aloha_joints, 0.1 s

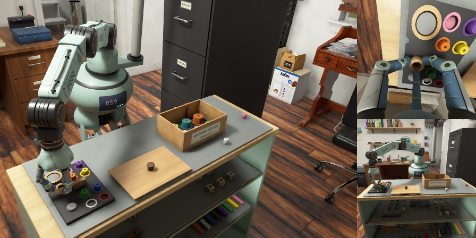R joints 35 65 39 5 69 -112, 550 -406 857, 1 0 -100, 26 97 0, 28, tips 0 -22 146, 18 11 146, -20 11 146. Torso joints 267. Base. Camera 1259 -538 1506, -67 53 -52, 59 81 6
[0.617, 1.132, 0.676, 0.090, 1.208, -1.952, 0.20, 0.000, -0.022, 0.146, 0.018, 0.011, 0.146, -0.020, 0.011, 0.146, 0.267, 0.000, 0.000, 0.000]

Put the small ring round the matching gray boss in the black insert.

[0.616, 1.147, 0.674, 0.090, 1.195, -1.952, 0.09, 0.000, -0.013, 0.142, 0.007, 0.004, 0.141, -0.008, 0.004, 0.140, 0.267, 0.000, 0.000, 0.000]
